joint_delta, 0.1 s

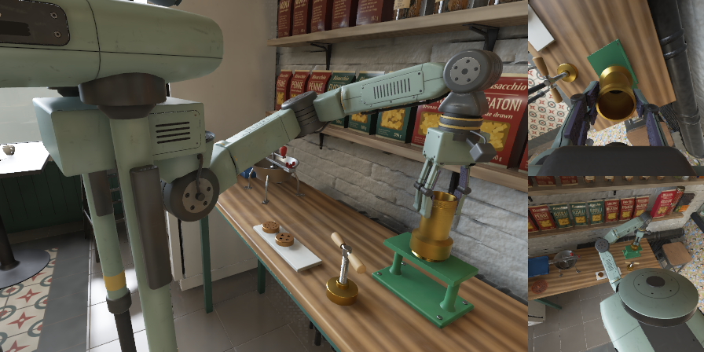R joints -4 108 73 91 71 106 39, 589 -352 210, 1 0 -100, 75 -66 0, 53. Torso joints 609. Base. Camera -16 -515 451, 63 70 -34, 75 -66 2

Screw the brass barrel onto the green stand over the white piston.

R502500499497497502769488 B500500500
